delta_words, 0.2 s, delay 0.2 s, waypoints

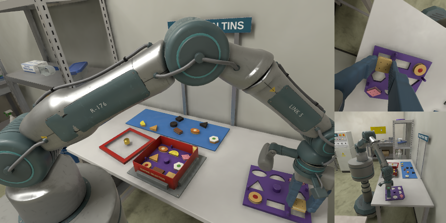R 314 565 407, -8 100 5, -89 -9 45, 33. Base. Camera 611, -5 48 88, 99 11 0

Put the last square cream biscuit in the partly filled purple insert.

R left 2 down 12 near 2 tipaway 0 close 3 B499501500
